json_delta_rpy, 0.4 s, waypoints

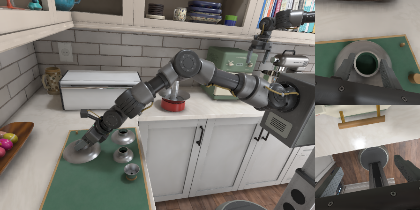R 457 4 338, 0 0 -100, 0 -100 0, 110. L 170 996 54, 28 65 -71, 92 -39 0, 53. Camera -456 883 532, 86 -26 -44, -25 -97 8

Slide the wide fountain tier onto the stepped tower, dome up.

{"right": {"position": {"x": 0.1, "y": 0.1, "z": 0.0}}, "left": {"position": {"x": 4.2, "y": -2.0, "z": 33.1}, "rotation": {"roll": 0.2, "pitch": 0.1, "yaw": -0.2}, "grip": 0.39}}
